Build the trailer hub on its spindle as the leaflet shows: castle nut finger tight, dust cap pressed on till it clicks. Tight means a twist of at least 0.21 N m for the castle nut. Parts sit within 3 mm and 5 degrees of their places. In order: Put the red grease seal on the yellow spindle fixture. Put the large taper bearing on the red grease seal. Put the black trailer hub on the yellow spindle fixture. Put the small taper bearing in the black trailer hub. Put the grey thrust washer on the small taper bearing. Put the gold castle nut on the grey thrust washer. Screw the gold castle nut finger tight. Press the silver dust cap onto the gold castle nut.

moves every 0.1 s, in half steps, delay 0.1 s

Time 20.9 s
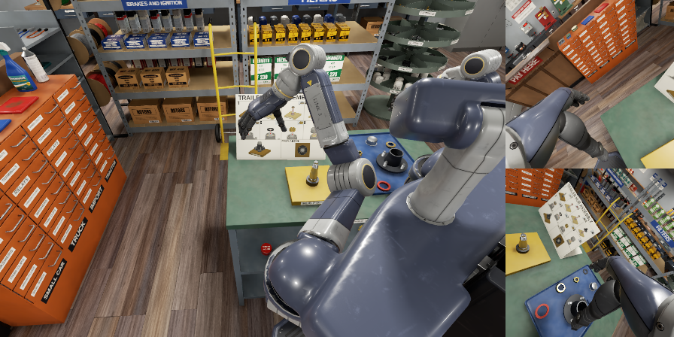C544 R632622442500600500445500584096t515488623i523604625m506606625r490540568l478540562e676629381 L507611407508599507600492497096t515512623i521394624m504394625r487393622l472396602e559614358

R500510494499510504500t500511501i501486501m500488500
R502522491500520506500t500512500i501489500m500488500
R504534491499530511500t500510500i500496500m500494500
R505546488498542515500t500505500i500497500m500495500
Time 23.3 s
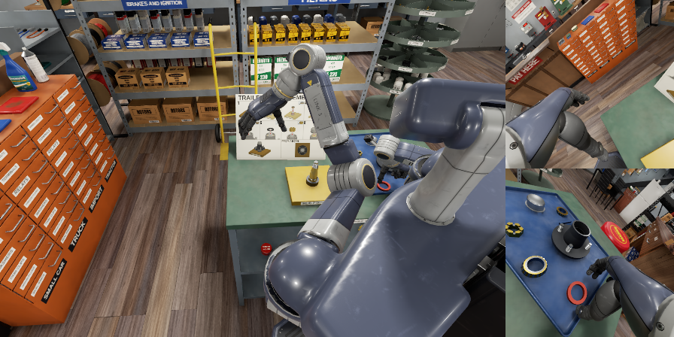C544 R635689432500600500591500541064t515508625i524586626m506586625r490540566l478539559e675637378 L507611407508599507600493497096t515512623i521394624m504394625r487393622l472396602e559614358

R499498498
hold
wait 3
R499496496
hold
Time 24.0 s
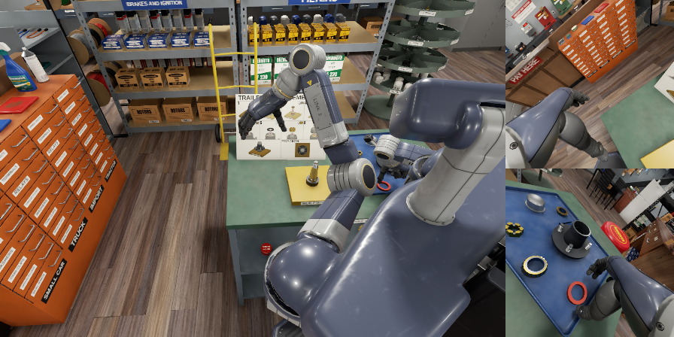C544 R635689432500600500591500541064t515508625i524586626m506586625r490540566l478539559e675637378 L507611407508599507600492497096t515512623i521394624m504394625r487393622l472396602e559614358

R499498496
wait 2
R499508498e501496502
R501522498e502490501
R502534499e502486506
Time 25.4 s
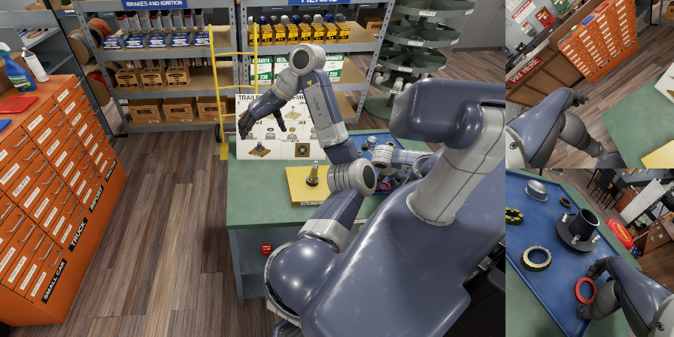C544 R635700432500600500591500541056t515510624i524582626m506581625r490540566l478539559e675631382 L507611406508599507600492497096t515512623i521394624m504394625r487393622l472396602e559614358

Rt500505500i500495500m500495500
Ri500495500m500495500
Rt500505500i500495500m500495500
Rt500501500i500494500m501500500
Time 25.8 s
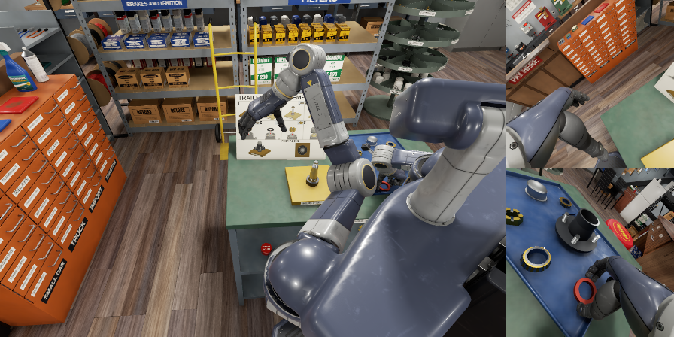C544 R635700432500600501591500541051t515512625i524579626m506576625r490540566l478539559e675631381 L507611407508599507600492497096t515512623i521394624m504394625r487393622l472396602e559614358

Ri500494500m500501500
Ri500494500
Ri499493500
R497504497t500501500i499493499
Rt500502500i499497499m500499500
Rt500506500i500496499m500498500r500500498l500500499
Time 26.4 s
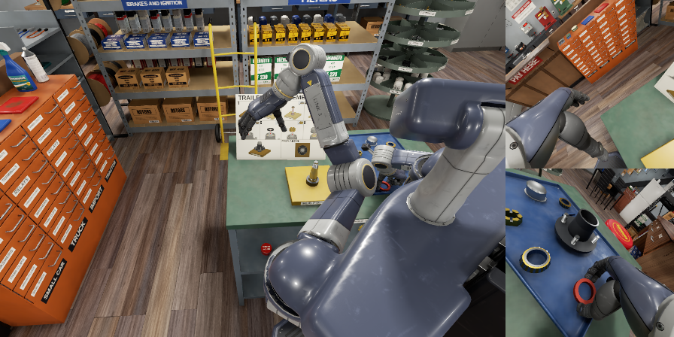C544 R635700432501600501591499541049t515511625i524574626m506576625r490540566l478539559e675631382 L507611407508599507600492497096t515512623i521394624m504394625r487393622l472396602e559614358

Rr500500497l501501498
R499502496r500500497l501500497
R499494496i499496500m500498500r500500497l501500498e499490504
R499480496e500472508
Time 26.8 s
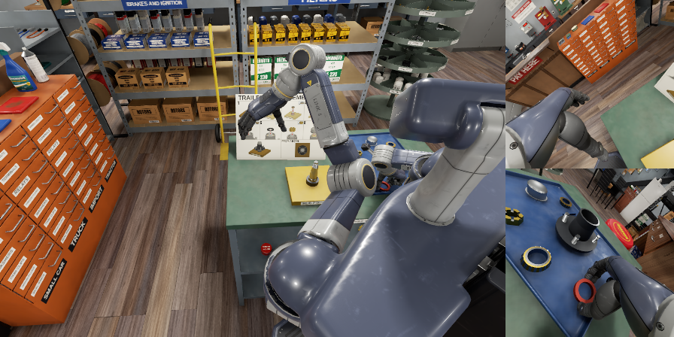C544 R635700432500600500591500541045t515513625i524573625m506574625r490540564l479540557e675631381 L507611407508599507600492497096t515512623i521394624m504394625r487393622l472396602e559614358

R497456497t501505499i499496499m500498499r500501498l500501499e501444512
R491434496500496500500t501506499i500495499m500498499l500501499e496420516 Le500498500
R470420498500488500500e491424519
R448412498500478500500m500498500e484440523
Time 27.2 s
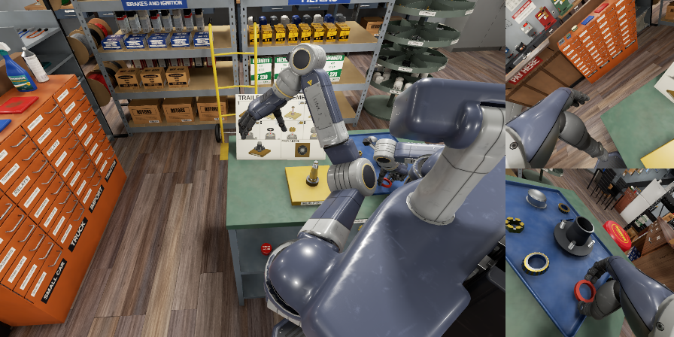C544 R633689432500600500590500543041t515516624i524571625m506572625r490541561l479540555e674616385 L507611407508599507600492498096t515512623i521394624m504394625r487393622l472396602e559614358

R425420501500468500500e471432537
R405432502500460500500e461438551
R392444502500456500500e455466559
R387456499500452500500
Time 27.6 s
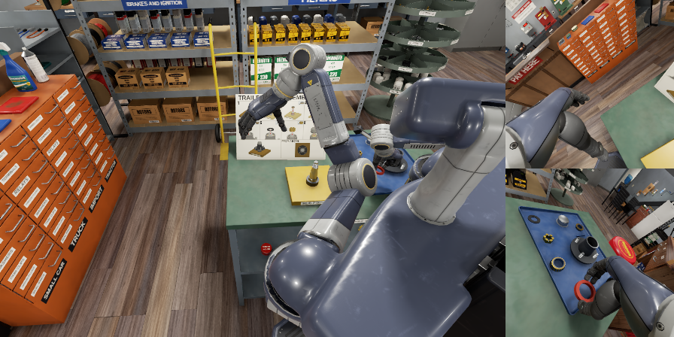C544 R618674432500600500579500562040t515516624i524570625m506572625r490541561l479540555e669605392 L507611407508599507600493497096t515512623i521394624m504394625r487393622l472396602e559614358

R385462500500450500500
R384466502500450500500e442514565
R384468502499450502500e438526559
R385470500499452502500e434522554
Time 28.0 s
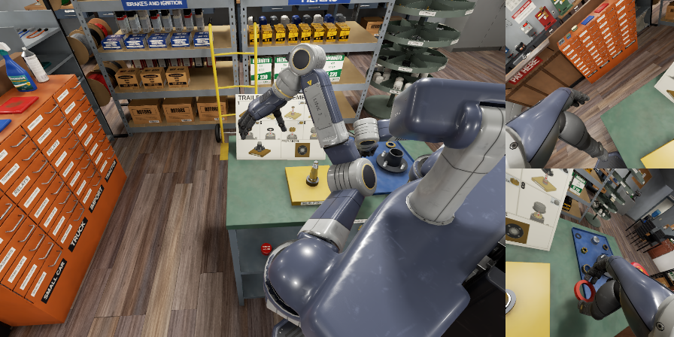C544 R593665433501600500550499587039t515516624i524570625m506572625r490541561l479540555e656604407 L507611407508599507600493497096t515512623i521394624m504394625r487393622l472396602e559614358

R392474500500454500500e435518548
R402480501502458501500
R421488500501466502500
R439496499501474502500
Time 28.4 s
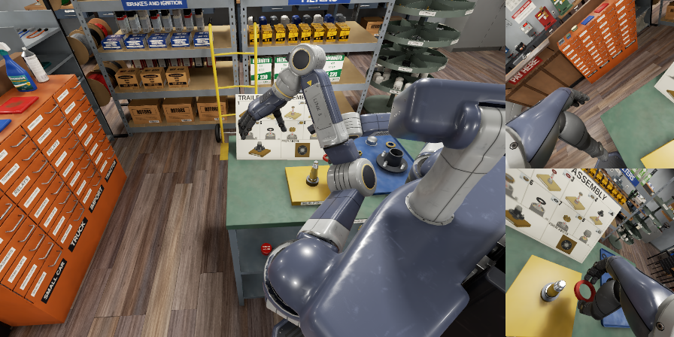C544 R569660434500600500517500599039t515516624i524570625m506571625r490541561l479540555e641607417 L507611407508599507600492497096t515512623i521394624m504394625r487393622l472396602e559614358

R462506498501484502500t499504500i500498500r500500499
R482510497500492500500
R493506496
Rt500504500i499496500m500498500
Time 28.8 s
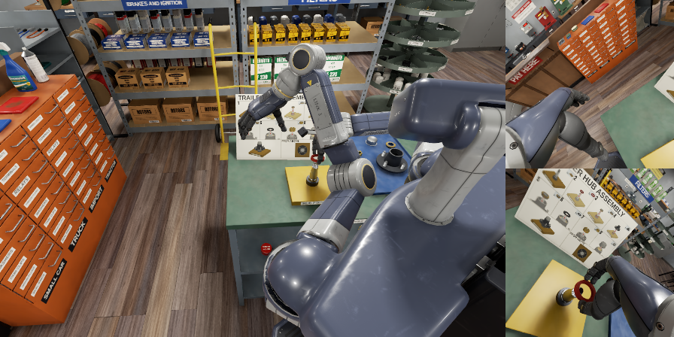C544 R559660434500600500503500600039t514517624i524570626m506572625r490541561l479540555e636609420 L507611407508599507600493497096t515512623i521394624m504394625r487393622l472396602e559614358

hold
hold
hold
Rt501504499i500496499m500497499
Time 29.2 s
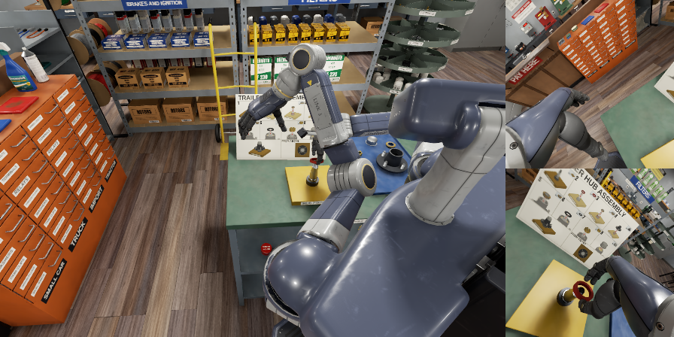C544 R559661434500600500503500600034t514519624i523567626m506570625r490541561l479540555e635609420 L507611407508599507600492497096t515512623i521394624m504394625r487393622l472396602e559614358

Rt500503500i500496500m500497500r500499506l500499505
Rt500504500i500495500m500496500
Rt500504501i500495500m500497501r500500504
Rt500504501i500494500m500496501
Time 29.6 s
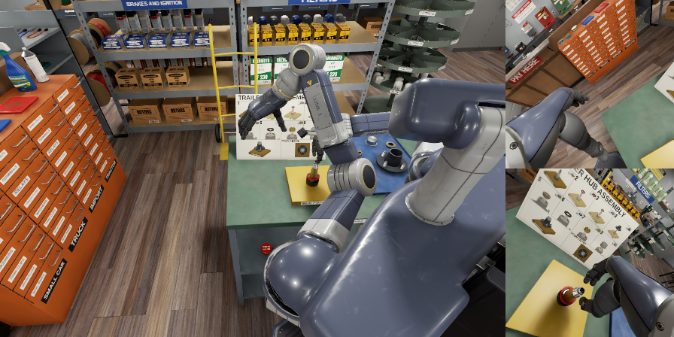C544 R559661434500600500503500600027t515523624i523563626m506567625r490540565l479539559e636609420 L507611407508599507600492497096t515512623i521394624m504394625r487393622l472396602e559614358

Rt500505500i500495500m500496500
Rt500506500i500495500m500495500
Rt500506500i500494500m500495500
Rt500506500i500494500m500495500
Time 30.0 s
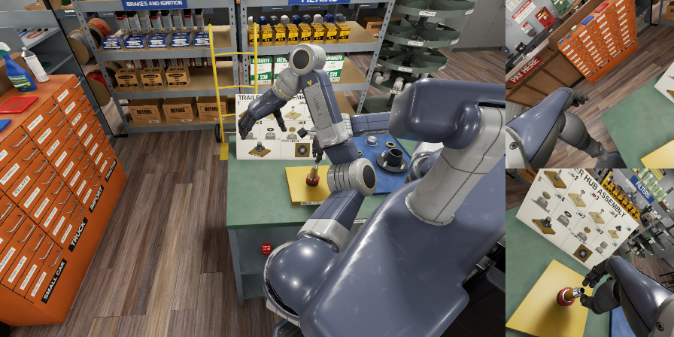C544 R559661434500600500503500600015t515529625i523556626m506562625r490540566l478539560e636609420 L507611407508599507600492497096t515512623i521394624m504394625r487393622l472396602e559614358

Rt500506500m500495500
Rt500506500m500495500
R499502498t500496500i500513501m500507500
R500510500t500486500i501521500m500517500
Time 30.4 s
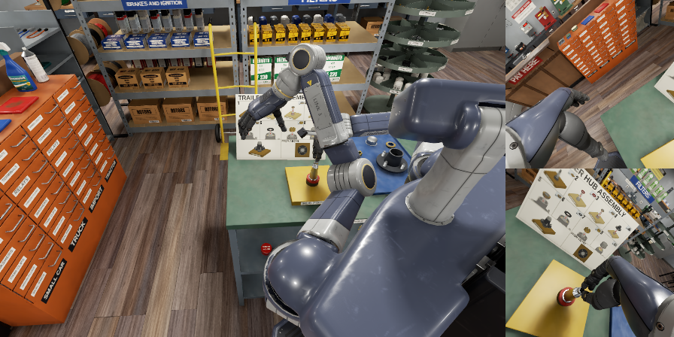C544 R559661434500600500503500600002t515536625i523551626m506555626r490540566l478539560e636609420 L507611407508599507600492497096t515512623i521394624m504394625r487393622l472396602e559614358

R500520500t500481500i501521500m500520500
R502530499i500515499m500514500e504512501
R502542499e502518501
R500552500e497526503
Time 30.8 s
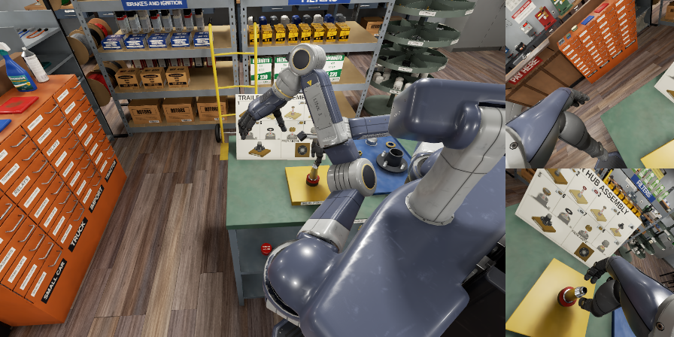C544 R559665434500600500503500600039t515520625i524573626m506575626r490540566l478539560e636611420 L507611407508599507600492497096t515512623i521394624m504394625r487393622l472396602e559614358

R498556499e499528504
R499552496e497526503
R499542496t500503500i500498500m500498500e499524502
R499530496t500508499i500497500m500497499r500500499l500500499e501518502
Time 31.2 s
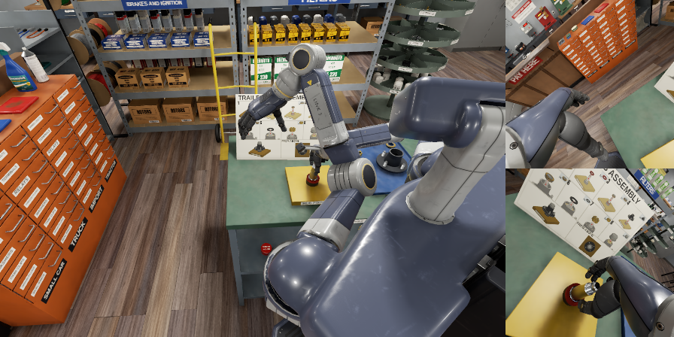C544 R559678435500600500503500600045t515517625i524577625m506577626r490540566l478539560e635617421 L507611407508599507600492497096t515512623i521394624m504394625r487393622l472396602e559614357

R499524498t500504500i500498500m500498500r499500500e499510502
R501522498t500502500i500499500m500499500r499500500
R499520496t500505499i500497500m500497500r500500499l501500499
R499518496t500501500i500499500m500499500r501500500l501500500
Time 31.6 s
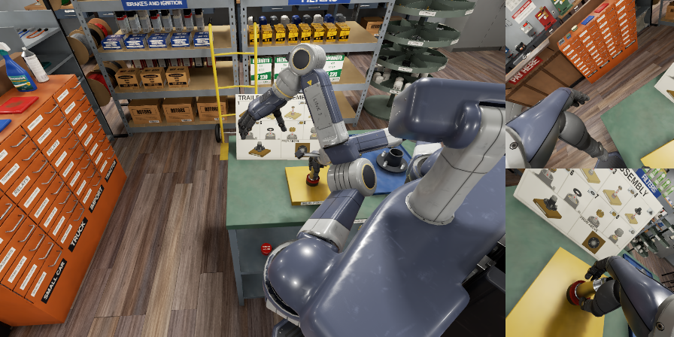C544 R560685435500600500503500600037t515522625i524574625m506575625r489540566l478539559e635620421 L507611407508599507600492497096t515512623i521394624m504394625r487393622l472396602e559614358

R499514496t500499500i500498500m500498500
Rt500497500r500500501
Rt500497500
Rt500497500
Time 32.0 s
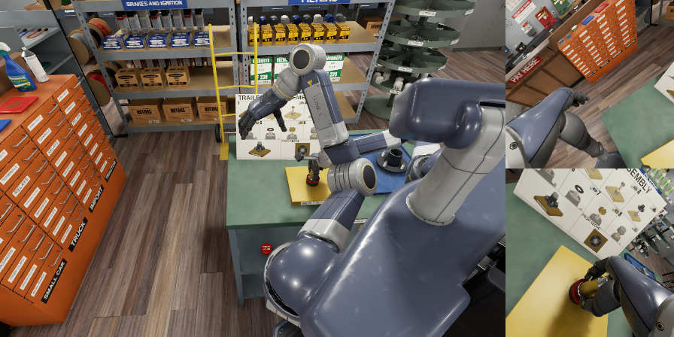C544 R559686434500600500503500600033t515524624i524572625m506573625r490540566l479539559e635621421 L507611406508599507600492497096t515512623i521394624m504394625r487393622l472396602e559614358

Rt500497501m501499500
Rt500497501
Rt500497501
R501500496t500489501i500507500m500507501
R501492496t500487500m500509500
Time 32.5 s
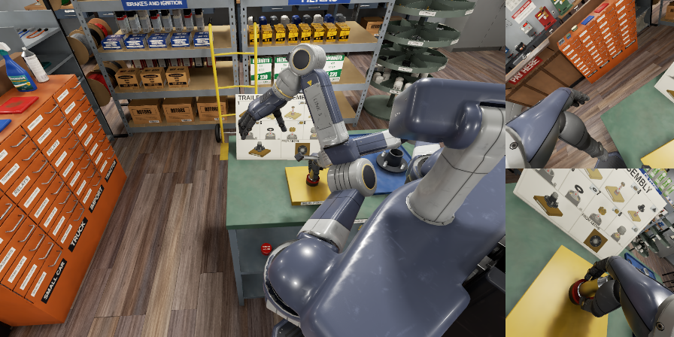C544 R559686435500600500503500600033t515523624i524571625m507572625r490540566l479539559e635621421 L507611407508599507600492497096t515512623i521394624m504394625r487393622l472396602e559614358

R502476499m500509501
R509454502502502501500t500499500m500504500
R526446505501506504500t500498500i500506500m500505500e533472484
R559454516502510508500t500497500i500507500m500505500e569472464
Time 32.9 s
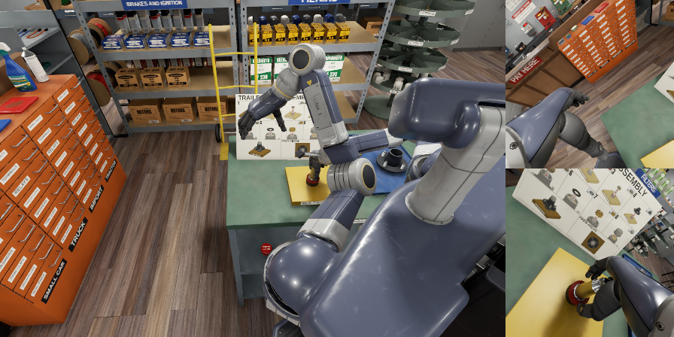C544 R560681435500600500503500600053t515511624i524578625m507581626r490540566l479539559e636619421 L507611407508599507600492497096t515512623i521394624m504394625r487393622l472396602e559614358

R587468527503516512500e595486441
R603484533504520513500e607500423
R610496535504520513500e603510410
R611502537504520513500e590516401
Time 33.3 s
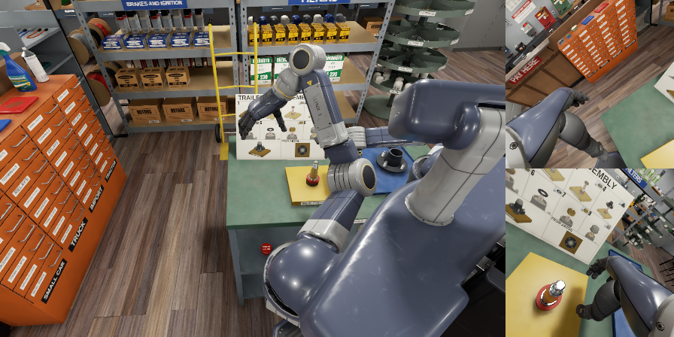C544 R578674441492600503515499599062t515509624i524585626m507585626r490540566l479539559e656616409 L507611407508599507600492497096t515512623i521394624m504394625r487393622l472396602e559614358

R611508537504520513500e575522399
R610512535504520513500e560522399
R607514534504520513500e546518408
R601522531504520513500e533526420
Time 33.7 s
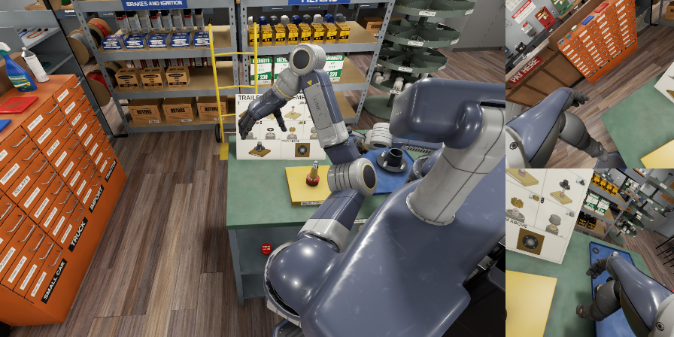C544 R602676450482598507530499595062t515509624i524585625m507586626r490540566l479539559e674620386 L507611407508599507600492497096t515512623i521394624m504394625r487393622l472396602e559614358

R587528527503518512500e522528438
R564536519502512508500e508530462
R539538512503508503500e504528478
R518530503502504501500
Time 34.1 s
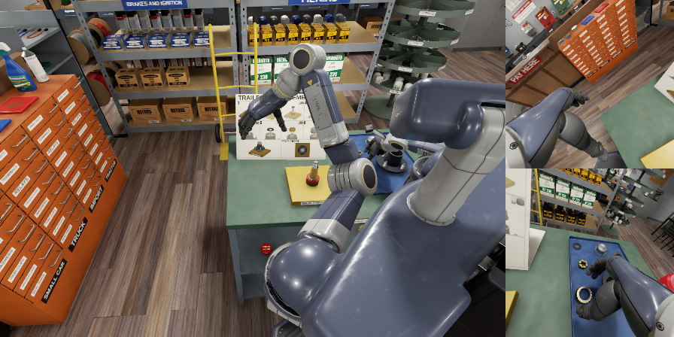C544 R621683457475596511542500591062t515509624i524585625m507586626r490540566l479539559e679625372 L507611407508599507600493498096t515512623i521394624m504394625r487393622l472396602e559614358

R504518499
hold
R497500497
hold
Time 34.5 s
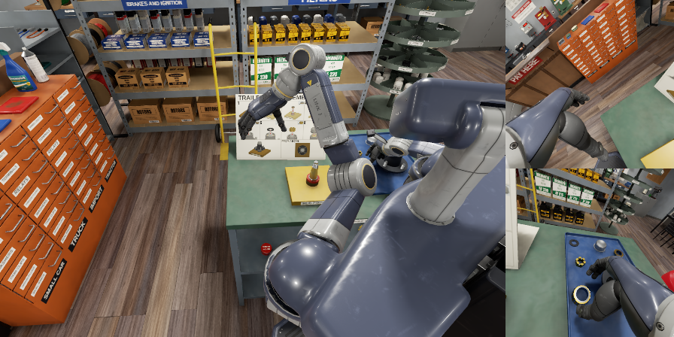C544 R623688458474596513543500590062t515509624i524585625m507586626r490540566l479539559e679629370 L507611407508599507600492497096t515512623i521394624m504394625r487393622l472396602e559614358

hold
hold
R499508498
R500520500
R500534500
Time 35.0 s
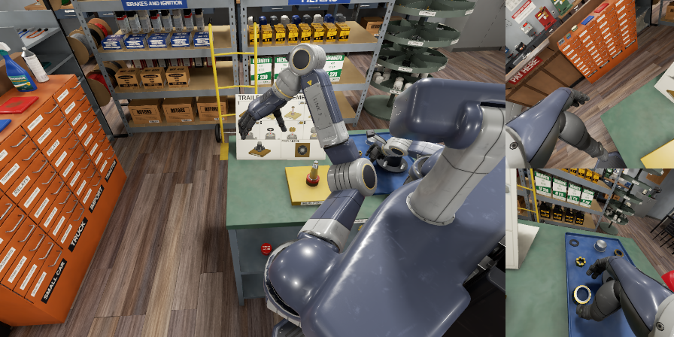C544 R623689458474596513543500590062t515509624i524585625m507586626r490540566l479539559e679629370 L507611407508599507600492497096t515512623i521394624m504394625r487393622l472396602e559614358

R502542499e493526504
R502536499e495518504
R499524498t500505500i500496500m499495500
R499512496t500506500i500495500
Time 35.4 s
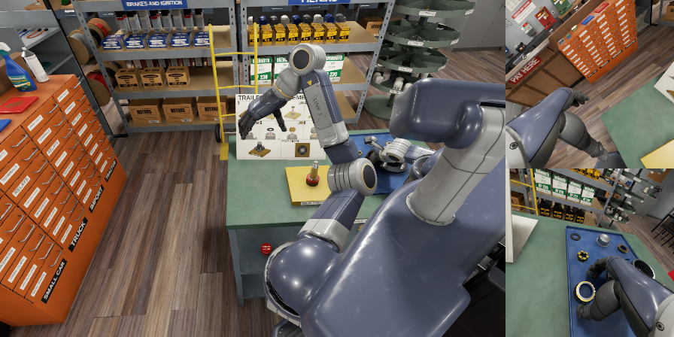C544 R623697458474596512543500590062t515509624i524585625m507586626r490540566l479539559e678634371 L507611407508599507600492497096t515512623i521394624m504394625r487393622l472396602e559614358

R499504496m500495500
R499500498t500504500i500495500m500494500
Rt500504500i500495500m500494500
Ri500495500m500494500
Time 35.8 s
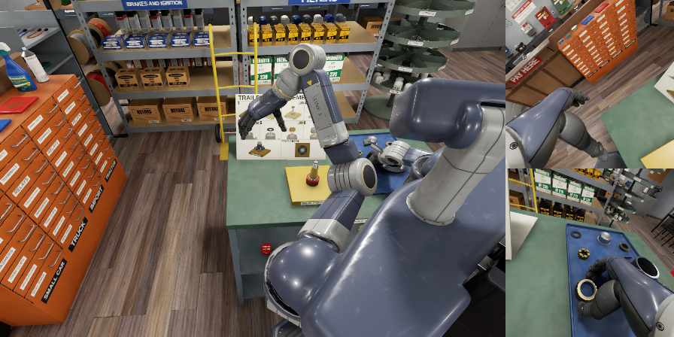C544 R623699458474596513543500590050t515514624i524580626m506579626r490540566l479539559e678636370 L507611407508599507600492497096t515512623i521394624m504394625r487393622l472396602e559614358

Rt500504500i500495500m500494500
Rt500499500i500495500m500499500
Ri500494500
Rt500501500i500499500m500498499
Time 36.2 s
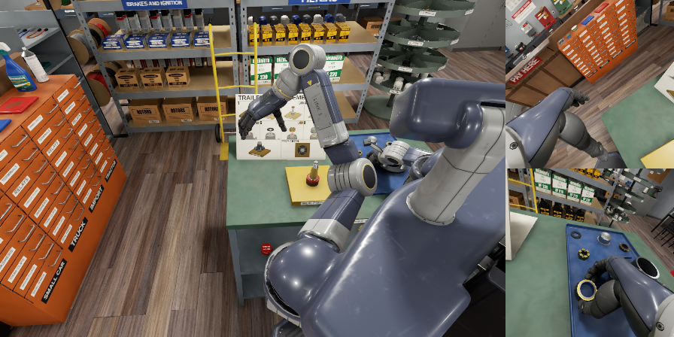C544 R623699459474596513543500590043t515516625i524573626m506575626r490540566l479539559e678636370 L507611407508599507600492497096t515512623i521394624m504394625r487393622l472396602e559614358

Rt501507499i500499499m500496499r500500499
Rt501512498i499497499m500494498r500500497l500500498
R499488498t501514498i499495499m500494498
R499474498r500500497l501500497
